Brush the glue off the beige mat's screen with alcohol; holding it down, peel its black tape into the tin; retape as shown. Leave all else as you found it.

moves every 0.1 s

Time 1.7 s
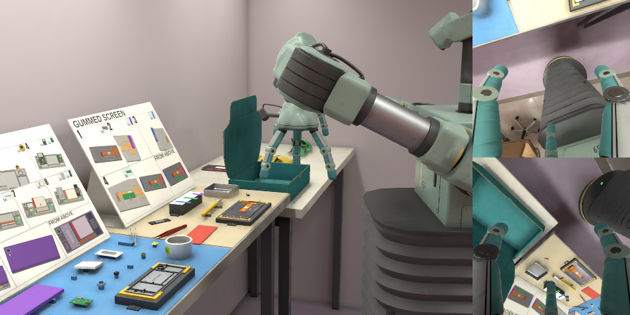C512 R550569671500600500492500400142t500418647i571541647m429541647e541525604 L536572554500600500507500600142t500582647i571459647m429459647e536518484

R501498499 L501499499
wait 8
Rt500501500i499500500m501500500 L501499498t500499500i499500500m501500500
Rt500509500i492496500m508496500 L501499493501498500500t500491500i492505500m508505500
Rt500512500i490494500m510494500 L501499486502496500500t500488500i490506500m510506500
Rt500511500i491494500m509494500 L500500475503492499500t500489500i490506500m510506500
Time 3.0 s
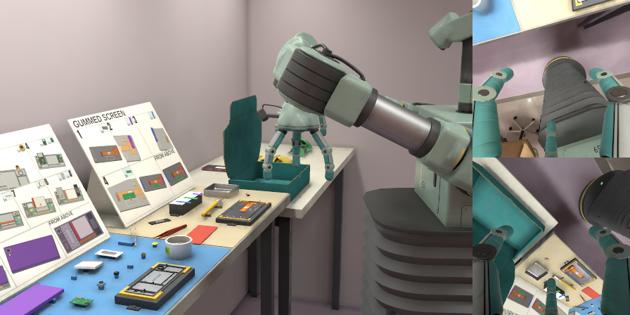C512 R550569671500600500492500400132t500426647i564537647m436537647e541525604 L536572552500600501506499600132t500574647i564463647m436463647e536518482

Rt500508499i491495499m509495499 L499501465504488498500t500492500i491505500m509505500
Rt500506500i491495500m509495500 L498501455505484497500t500494500i490506500m510506500
Rt500505500i491495500m509495500 L498501447506482497500t500495500i490506500m510506500
Rt500506500i490494500m510494500 L498502443506481497500t500495500i490505500m510505500
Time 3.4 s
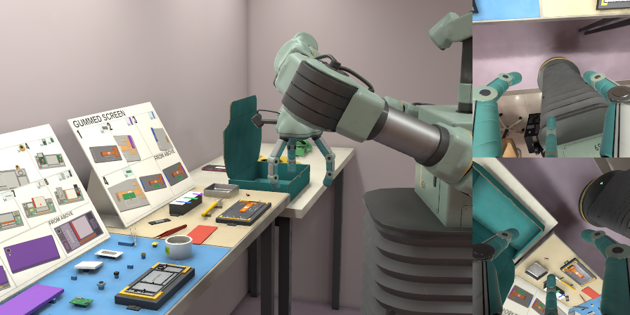C512 R550569671500600500492500400109t500435647i553531647m447531647e541525604 L535573538502600507488494599108t500565647i552470647m448470647e536523465

Rt500507500i490494500m510494500 L498502441506480497500t500493500i490505500m510506500
Rt500508500i490494500m510494500 L497502441506480497500t500492500i490506500m510506500
Rt500508500i490494498m510494498 L497502441507480496500t500492500i490506500m510506500
Rt500508500i490494494m510494494 L498502441507480496500t500491500i490506500m510506500
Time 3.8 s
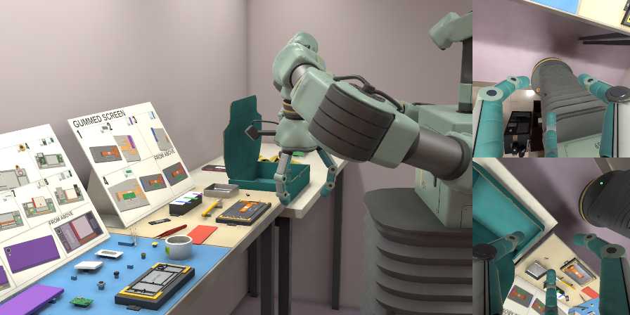C512 R550569671500600500492500400081t500446647i539523646m461523646e541525604 L534574516504598517462486591081t500555647i539477647m461477647e544530441

Rt500508500i490494490m510494490 L498502443506480497500t500491500i490506500m510506500
Rt500508500i489494488m511494488 L499501448505482497500t500492500i489506500m511506500
Rt500512494i490494491m510494491 L499501455504485497500t500489500i489506500m511506500
Rt500512491i490494495m510494495 L499501467503488498500t500488500i489507500m511506500
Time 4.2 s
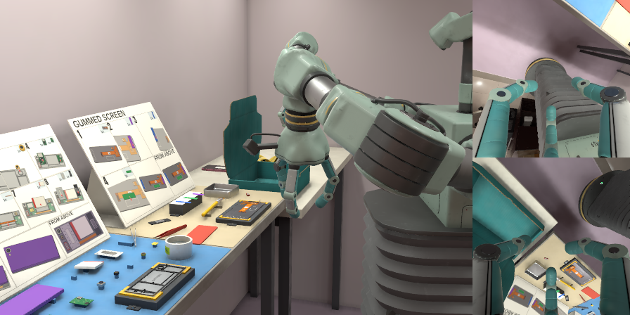C512 R550568671500600500492500400052t500458644i526515633m474515633e541525604 L533575498503597524443482580054t500543647i527484647m473484647e556536423

Rt500511489i491495499m509495499 L499501477502492499500t500488500i495503500m505503500
Rt500512491i495497500m505497500 L500500488t500487500i495503500m505503500
Rt500509494i497498500m503498500 L501499495500498500500t500487500i497502500m503502500
Rt500507498 L501498499500499500500t500496498i492505497m508505497
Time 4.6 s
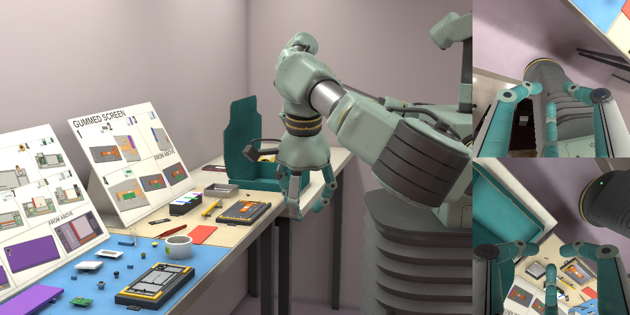C512 R550569671500600500492500400033t500472633i520511633m480511633e541525604 L532575493502597526438481576034t500527647i521488647m479488647e561539418

Rt500505499 Lt500487494i480512490m520512490
Rt500505500 Lt500495499i495503498m505503498
Rt500499500i499500500m501500500 Lt500488497i491505495m509505495
Rt500499499i496498498m504498498 Lt500504503i511493505m489494505
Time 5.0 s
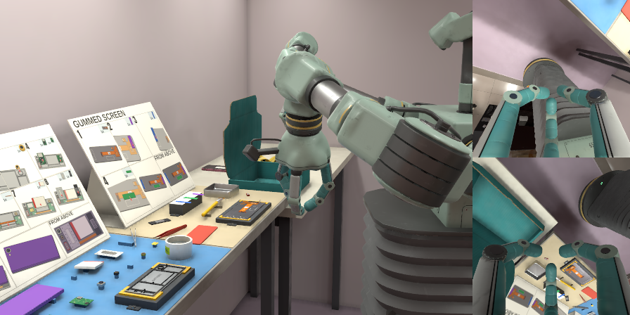C512 R550569671500600500492500400030t500475633i519511633m481511633e541525604 L532575493502597526438481576010t500517644i510495642m491495642e561539418

R502499500t500502500i499500500m501500500 L502498501t500504502
R502498500t500504498i497498498m503498498 Lt500506503
Rt500507498i495497497m505497497 L502498501
Rt500501501i502501501m498501501
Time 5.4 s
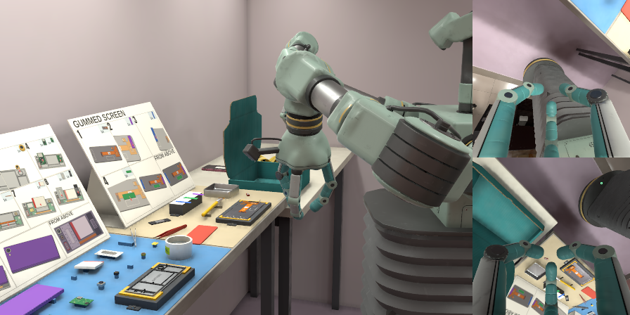C512 R551568671500600500492500400022t500479631i516509631m484509631e541525604 L532575493502597526438481576029t500523647i519489646m481489646e561539418

Ri503502502m497502502
Rt500498501
hold
R502499501
hold
R503499503501501499500
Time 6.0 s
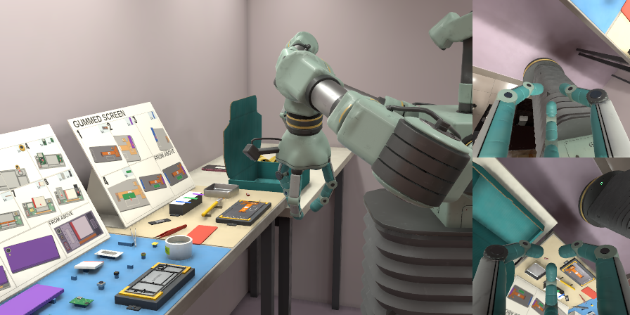C512 R551568671500600500492500400027t500478632i518511633m482511633e541525604 L532575494502597526438481576030t500523647i520488646m480489646e561539418

R505498505503501499500
R506497508504502498500
R508496510505502497500
R510496512506503496500e495514506
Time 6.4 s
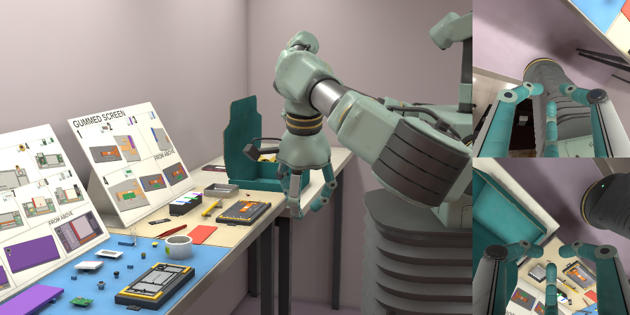C512 R552568673502600504490504401027t500478632i518511633m482511633e541526605 L532575494502597526438481576030t500523647i520488646m480489646e561539418

R511495514507503495500e494518506
R512493516508504494500e494520507
R513491517510504493500e494522507
R514489518511504492500e495521508
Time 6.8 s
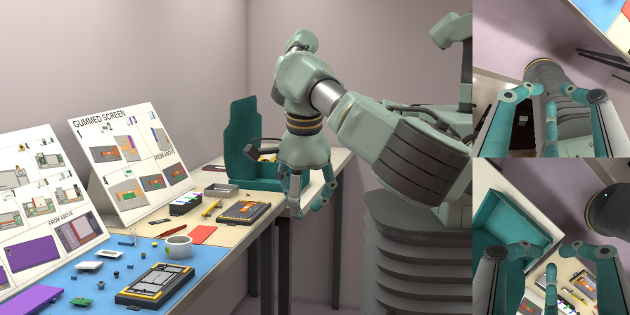C512 R556566679510599513487514402027t500478632i518511633m482511633e539532607 L532575494502597526438481576030t500523647i520488646m480489646e561539418

R515488519512504491500e494525507
R516486519513504490500e495526510
R515483519515504489500e495529511
R515480518516504488500e495533509
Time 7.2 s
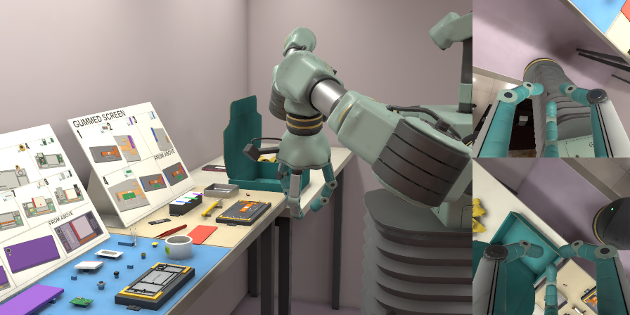C512 R562561686522594527485531406027t500478632i518511633m482511633e537540611 L533575494502597526438481576030t500523647i520488646m480489646e561539418

R513477517518504487500e496534510
R511475515518504486500e497537510
R508473513519503484500e499539513
R505470510520502483500e500540512
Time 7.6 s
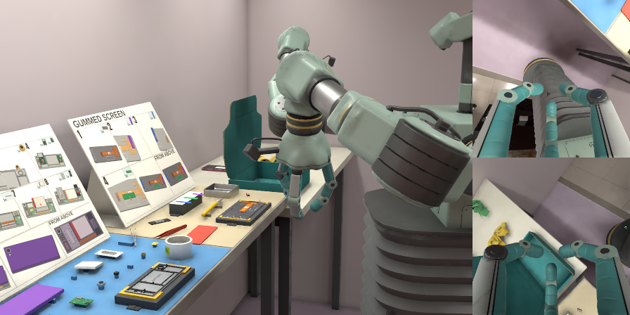C512 R566552692539580545488553416027t500478632i518511633m482511633e536552615 L532575494502597526438481576030t500523647i520488646m480489646e561539418

R501469507521501481500e501542512 Le497502502
R496467503523501480500e503542512
R490467499523500479500e505544511
R484469495524499478500e508547513
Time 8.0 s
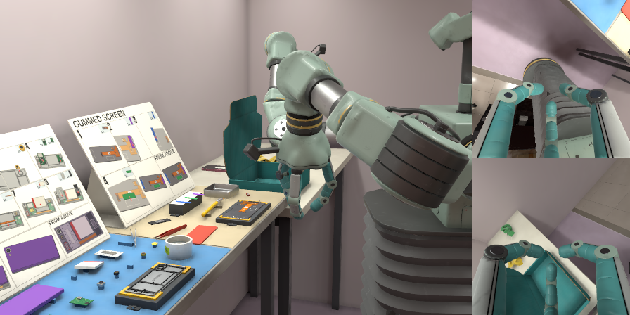C512 R565541694556554563502574433027t500478632i518511633m482511633e537566619 L533575494502597526438481576030t500523647i520488646m480489646e560539418

R478471491524498476500e511548514
R472475486526498475500e515551516
R470479482528499473500e520552521
R471486480532503473500e528556527
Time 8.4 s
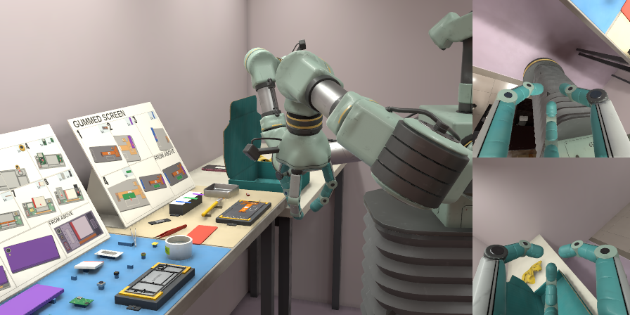C512 R558531691564520574524586455027t500478632i518511633m482511633e542583624 L532575494502597526438481576030t500523647i520488646m480489646e560539418

R480492480537509473500e537555537
R494494480543515475500e547550548
R508493477548520475500
R516488469550526473500
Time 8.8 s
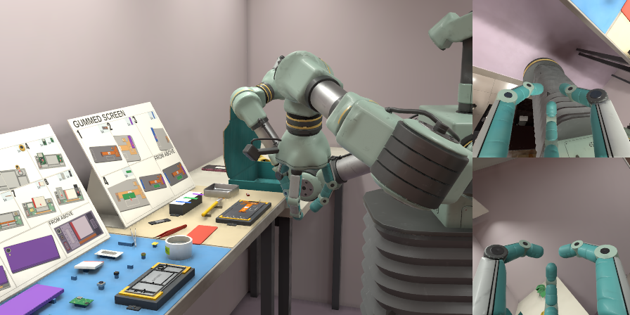C512 R551526683571466562550586490027t500478632i518511633m482511633e557602640 L532575493502597526438481576030t500523647i520488646m480489646e560539418

R513486454550533468500
R501489439546540466500
R484499428542547468500
R470513424539551473500
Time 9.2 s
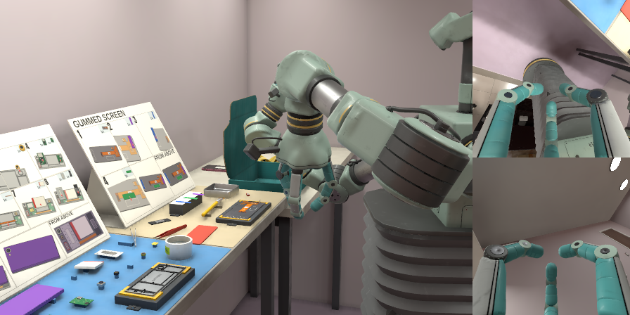C512 R552522661555417491583555505027t500478632i518511633m482511633e579607658 L533575494502597526438481576030t500523647i520488646m480489646e560539418

R459529426538553479500
R453543432538553486500
R450555441540550492500e527494517
R449564451542546497500e521494513
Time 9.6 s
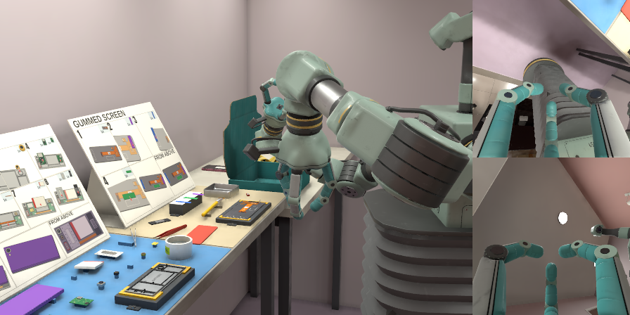C512 R535536635512427432587541472027t500478632i518511633m482511633e592606667 L533575494502597526438481576030t500523647i520488646m480489646e560539418

R450571462543541499500e516493511
R451574471543534501500e511492509
R454576477542528501500e504492507
R456575479541520499500e494491503
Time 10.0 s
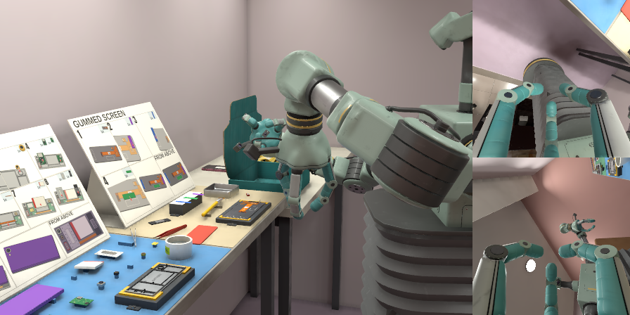C512 R516563623476469408573557462027t500478632i518511633m482511633e597604670 L533575494502597526438481576030t500523647i520488646m480489646e560539418

R459572474538511494500e482490498
R465563466532501488500e469488493
R472550459525495483500
R480537456521491480500
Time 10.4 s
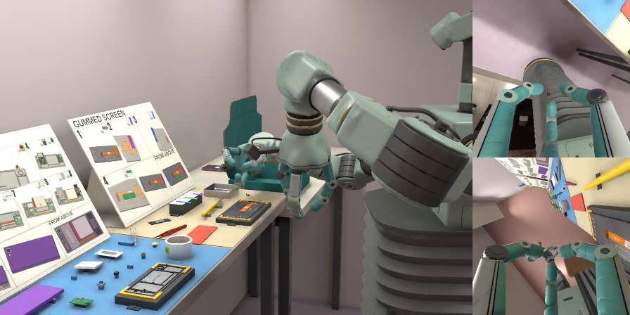C512 R504586614469506405576562479027t500478632i518511633m482511633e588601668 L533575494502597526438481576030t500523647i520488646m480489646e560539418

R485527456518491480500
R490521458518491480500
R492518463519492480500e459473483
R493515469520494481500e461468484
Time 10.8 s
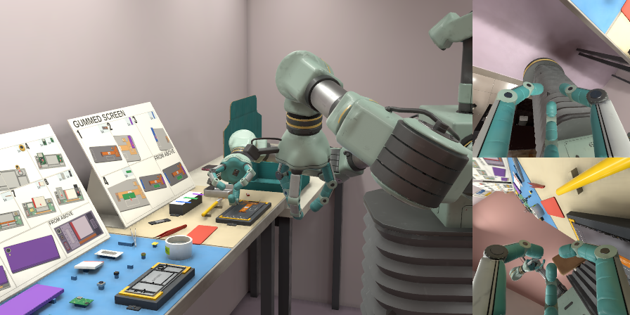C512 R498597599484533407590543500027t500478632i518511633m482511633e574594663 L532575494502597526438481576030t500523647i520488646m480489646e560539418

R493514476522496482500e464466484
R494512482523498484500e468466484
R494510488524500486500e470464484
R494507494524502488500e473465484
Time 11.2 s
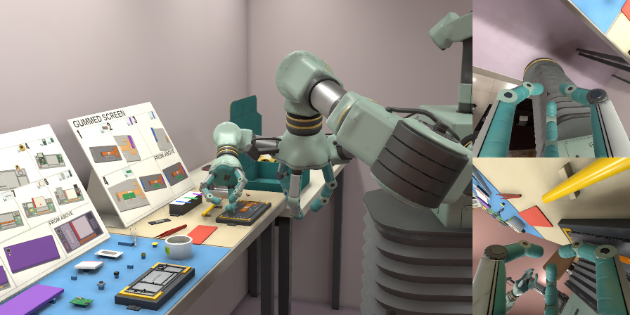C512 R496604591500561420597518514027t500478632i518511633m482511633e563582658 L532575494502597526438481576030t500523647i520488646m480489646e560539418

R493505499524504489500e475465483
R493502504524505490500e478465483
R493499508524507492500e480463484
R493497512523508493500e484466485
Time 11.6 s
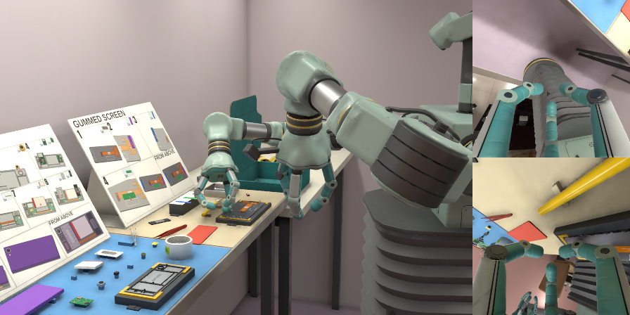C512 R493607592505580441599502511027t500478632i518511633m482511633e555569653 L532575494502597526438481576030t500523647i520488646m480489646e560539418

R492494515522509495500e486466486
R492492517521509496500e489467486
R493490519520509497500
R493487520519509498500
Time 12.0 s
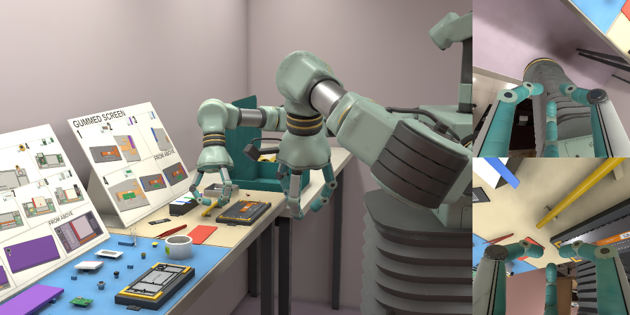C512 R490605598505593463600495499027t500478632i518511633m482511633e552558649 L532575494502597526438481576030t500523647i520488646m480489646e560539418

R494487520518510499500
R494486520517510499500e494475487
R495486519515509500500e495475488
R496485518513508500500
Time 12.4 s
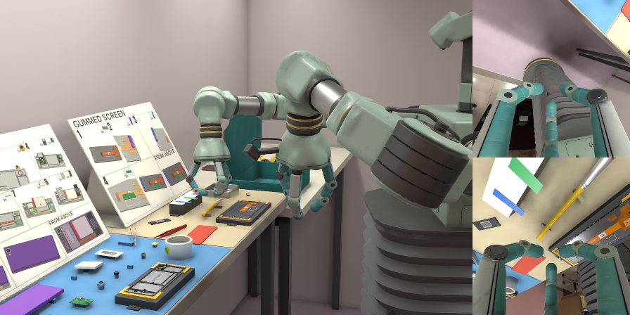C512 R487601606503598482599494486027t500478632i518511633m482511633e550549646 L532575493502597526438481576030t500523647i520488646m480489646e560539418

R496486517512508501500
R497487515510507501500
R498488513509506501500
R499490511507505501500
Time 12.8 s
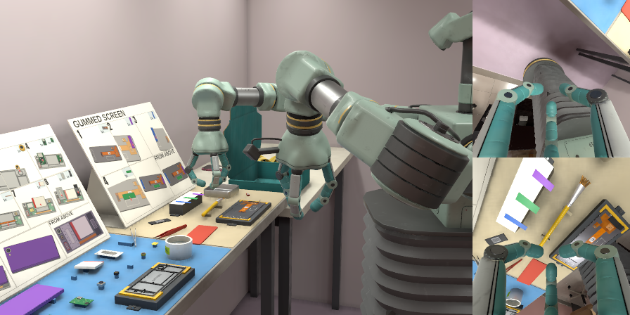C512 R486597612501600495597498477027t500478632i518511633m482511633e550543644 L532575493502597526438481576030t500523647i520488646m480489646e560539418

R500492508505504501500
R500494505503502501500
R500496503502501501500
hold
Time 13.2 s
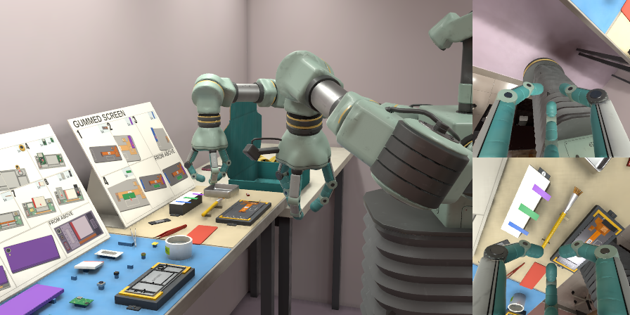C512 R485595614500600499596500474027t500478632i518511633m482511633e550541643 L532575494502597526438481576030t500523647i520488646m480489646e560539418

hold
hold
R502503500
R502509500
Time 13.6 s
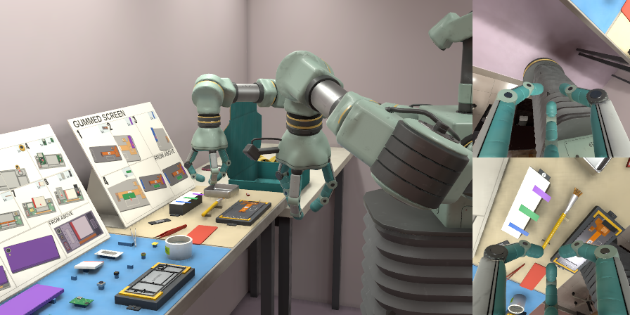C512 R485595614500600500596500474027t500478632i518511633m482511633e550541643 L532575493502597526438481576030t500523647i520488646m480489646e560539418

R503517501
R503524502
R503529502
R503532502
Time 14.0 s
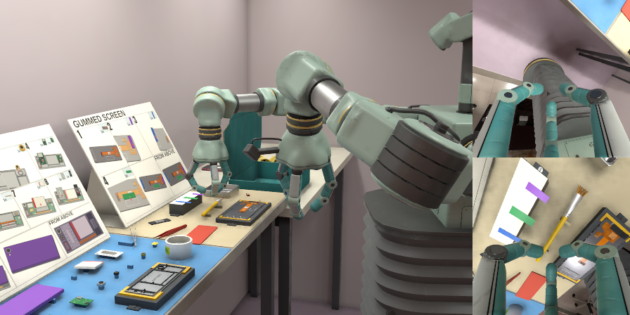C512 R486603615500600500596500474027t500478632i518511633m482511633e550546645 L532575493502597526438481576030t500523647i520488646m480489646e560539418

R503530502
R502526501
R502519501500500500500
R501513500
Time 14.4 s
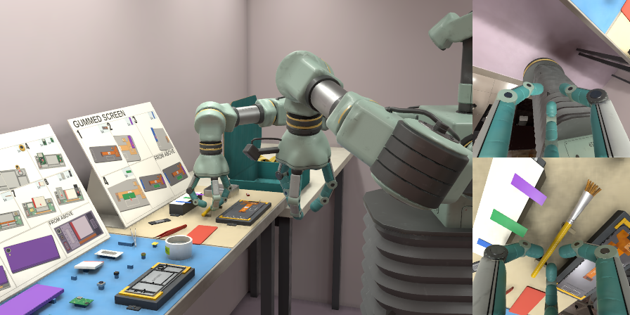C512 R486613615500600500596500474027t500478632i518511633m482511633e550551646 L532575494502597526438481576030t500523647i520488646m480489646e560539418

hold
R501502500
hold
Rt500505501i496498500m504498500
Ri496497500m504497500
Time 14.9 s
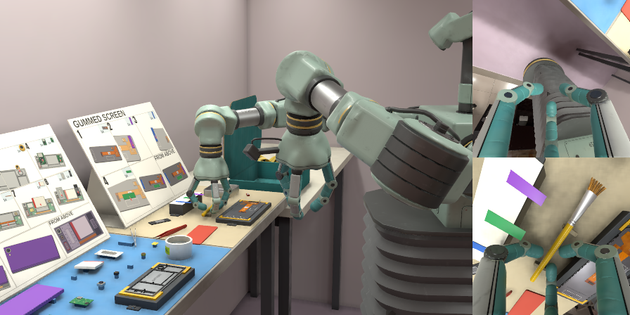C512 R486615615500600500596500474027t500478632i518511633m482511633e550553646 L532575494502597526438481576030t500523647i520488646m480489646e560539418

Rt500505500i496497500m504497500
Rt500504500i495497500m505497500
Rt500504500i495497500m505497500
Rt500499500i495497500m505497500
